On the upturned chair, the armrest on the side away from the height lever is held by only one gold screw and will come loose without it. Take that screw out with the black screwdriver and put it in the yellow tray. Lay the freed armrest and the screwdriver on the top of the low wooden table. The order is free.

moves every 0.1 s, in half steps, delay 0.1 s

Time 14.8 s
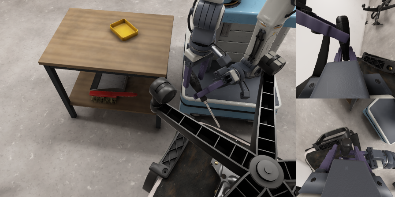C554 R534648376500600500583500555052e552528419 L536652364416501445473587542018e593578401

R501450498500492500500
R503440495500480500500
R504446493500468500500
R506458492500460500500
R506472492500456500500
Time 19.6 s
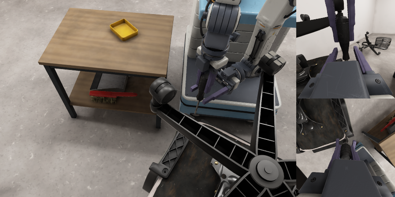C554 R540644367500600500445500583027e555528416 L537652365417499445445500583050e593579402

R499508502497524501500 L607512506512490482500
R499512502494534501500 L612516483518484476500
R497514501494542501500 L614520462519478474500
R496514502494546501500 L616522452522474474500
R496516502496546499500 L621524448524472475500
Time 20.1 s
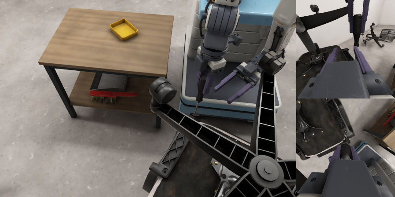C554 R540646367499600497462502592027e555528416 L560655365423516438437500578050e599572396

R498516503494546498500 L623522447523472477500
R498516503494546498500 L612520454520474480500
R498514503494546498500 L591516464517478485500
R496514502494546498500 L560510475511484491500
R497516505494546498500 L530506487
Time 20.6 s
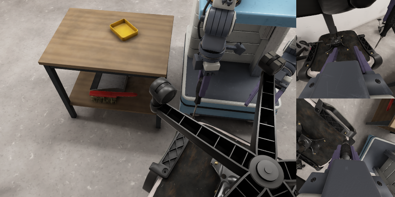C554 R539650368499600493497507600027e554529416 L585660354441539429423500564050e613563387

R496516502494546498500 L511502495501496498500
R496516502494546498500
R498516503494546498500
R498514503494546498500
R498514503495542497500
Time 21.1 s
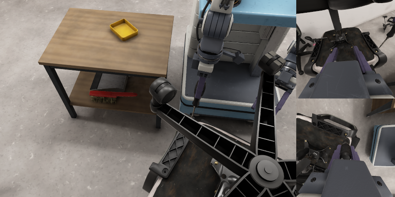C554 R538654368497599490533511594027e553530415 L589660353445542428421500561050e615562386

R496510502495534497500
R497508501497522498500
hold
R502500501500504500500
hold
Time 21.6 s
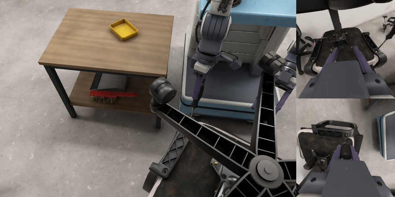C554 R538656369496599487554513583027e553531414 L589660353445542428421500561050e615562386

hold
hold
R498512496
R496522495
R496528495
R499524497
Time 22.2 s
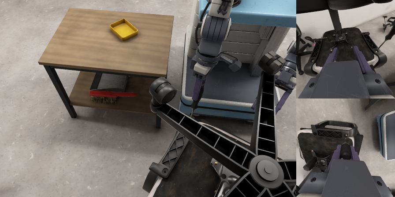C554 R538658368496599488555513583027e552532412 L589660353445542428421500561050e615562386

R500518500
R500512500
R500508500
R500510500
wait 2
R500508500
R500504500
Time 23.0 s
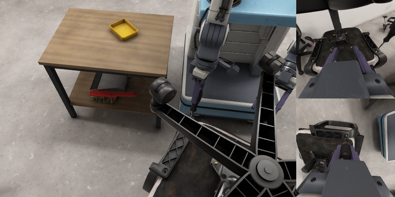C554 R537661368496599487555513583027e551534410 L589660353445541428421500561050e615562386

R502504504
R504504505
R506504509
R506502509
R507502512
hold
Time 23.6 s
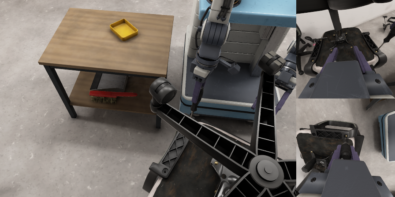C554 R538661369495599486555514583027e552533410 L589660353445542428421500561050e615562386

R502504501
R496506495
hold
R496504495
hold
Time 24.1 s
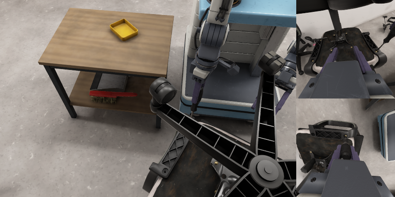C554 R538662369496599487555513583027e552534409 L589660353445542428421500561050e615562386

R498504499
hold
R500504500499492502500
R498504499501458506500
R499504497502416511500
R499504497505388515500
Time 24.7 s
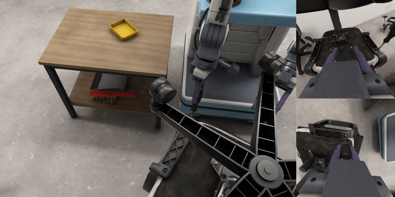C554 R538662369496599487548513587027e551534409 L589660353445542428421500561050e615562386

R501504498503376517500
R501504498503374517500
R500504500505376515500
R499504497505376515500
R501504498505376515500
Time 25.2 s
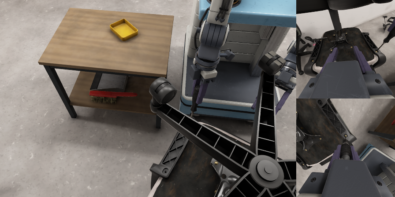C554 R538662369496599488461510592027e552534409 L589660353445541428421500561050e615562386

R501504498505376515500
R501504498505376515500
R501504498505376515500
R501504498505376515500
R501504498505376515500
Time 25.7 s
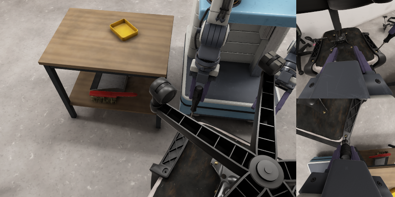C554 R538662368496599488402499521027e552534409 L589660353445542428421500561050e615562386

R501504498505376515500
R500504500506376513500
R500504500506376513500
R502504501505376515500
R502504501505376515500
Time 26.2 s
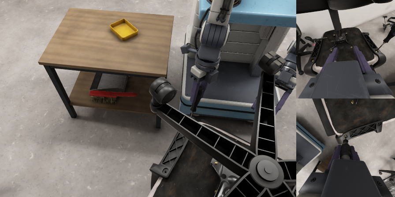C554 R538662368496599488426489433027e552534409 L589660353445542428421500561050e615562386

R502504501505374515500
R500504500507374514500
R500504500506374516500
R500504500506376516500
R499504502505376515500
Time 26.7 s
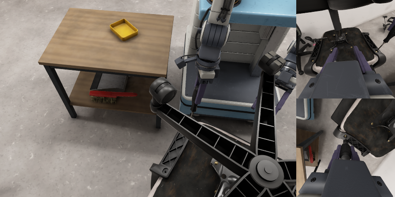C554 R538661368495599488514489402027e552534409 L589660353445542428421500561050e615562386

R499502502506384513500
R499494502503418509500
R500486500502466504500
R500484500499530497500
R500490500497582491500
